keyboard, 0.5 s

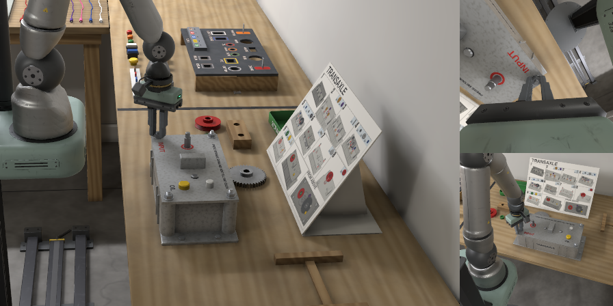R -132 840 1736, 0 100 0, -93 0 38, 16. Camera 957, 3 46 89, 100 -6 0

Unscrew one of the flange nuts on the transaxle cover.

> q63 x16
